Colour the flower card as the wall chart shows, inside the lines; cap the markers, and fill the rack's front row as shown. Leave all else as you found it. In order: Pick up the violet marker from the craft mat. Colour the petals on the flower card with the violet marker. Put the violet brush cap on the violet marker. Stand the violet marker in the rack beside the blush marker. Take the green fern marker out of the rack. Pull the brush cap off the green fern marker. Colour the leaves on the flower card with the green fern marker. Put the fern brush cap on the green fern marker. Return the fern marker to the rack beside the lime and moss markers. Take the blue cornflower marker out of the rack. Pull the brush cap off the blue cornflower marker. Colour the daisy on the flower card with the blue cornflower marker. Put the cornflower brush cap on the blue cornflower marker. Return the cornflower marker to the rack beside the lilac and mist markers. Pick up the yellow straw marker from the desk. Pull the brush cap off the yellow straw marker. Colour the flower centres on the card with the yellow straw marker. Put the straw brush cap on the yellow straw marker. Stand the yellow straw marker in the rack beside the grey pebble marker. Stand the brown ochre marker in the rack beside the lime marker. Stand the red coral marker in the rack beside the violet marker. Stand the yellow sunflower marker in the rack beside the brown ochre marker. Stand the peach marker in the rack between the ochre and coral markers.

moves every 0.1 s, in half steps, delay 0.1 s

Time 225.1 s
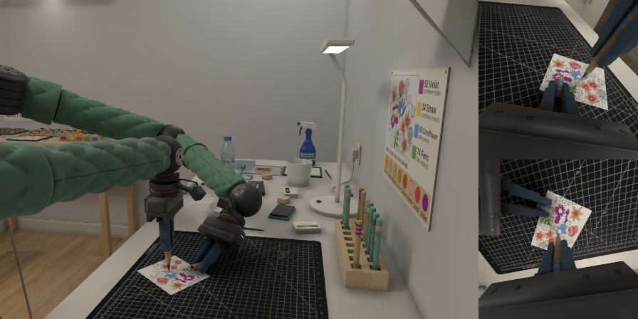C513 R458598444500600500483500401012e403526332 L475611443447555436423500563014e435557582

R497502503
hold
R492498503
R489498503
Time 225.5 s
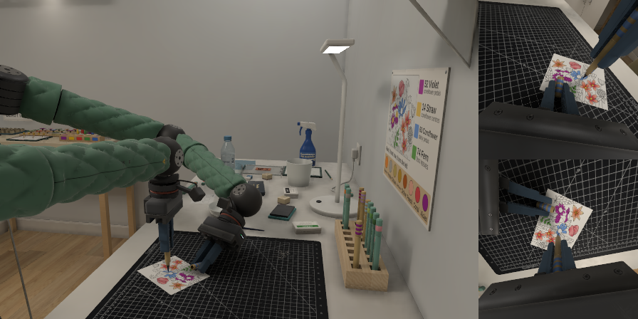C513 R458598445500600500483500401012e403527332 L475611443447555436423500563014e435557582

R489498500
hold
R501498496
R507498496
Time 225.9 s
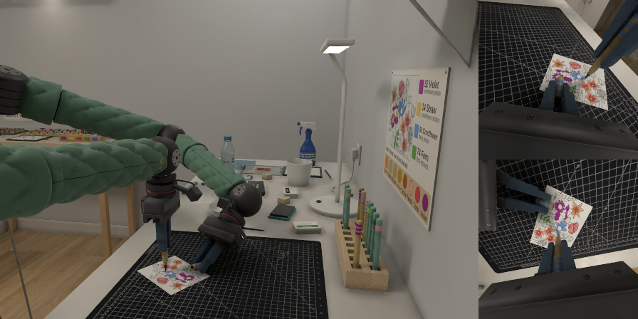C513 R457598445500600500483500401012e403527332 L475611443447555436423500563014e435557582

R506498497
R504498499
R501496499
R499494499
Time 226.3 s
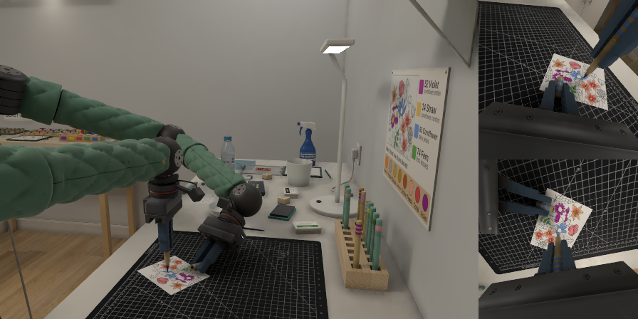C513 R458598444500600500483500401012e403527332 L475611443447555436423500563014e435557582

R497492494
R496494490
R496496490
R494500494
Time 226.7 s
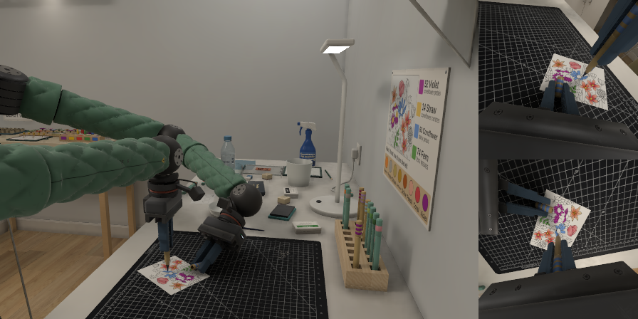C513 R458598443500600500483500401012e403527331 L475611443447555436423500563014e435557582

R494502497
R496502499
R496500499
R492498500
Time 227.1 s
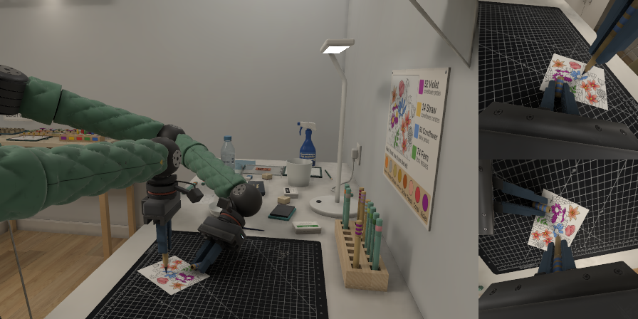C513 R457598443500600500483500401012e402527330 L475611443447555436423500563014e435557582

R492498500
R492498500
R490498499
R489498497
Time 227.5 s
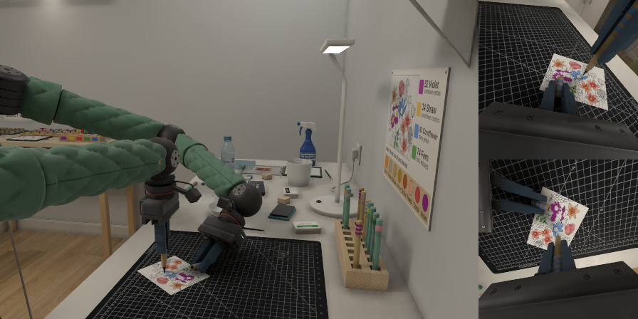C513 R456598443500600500483500401012e402527330 L475611443447555436423500563014e435557582

R494498494e500502500
R503498494e503498503
R506498497
R503498500
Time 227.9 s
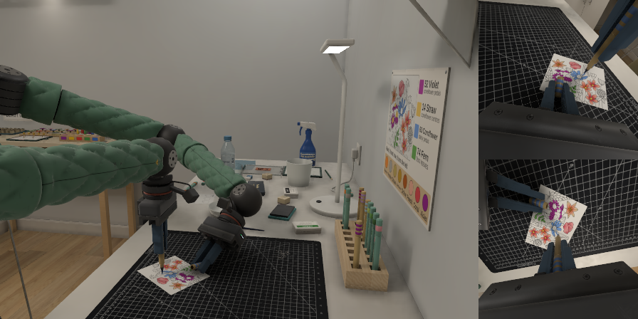C513 R455598442500600500483500401012e401526329 L475611443447555436423500563014e435557582

R504498501
R506498503
R507498504
R507498504
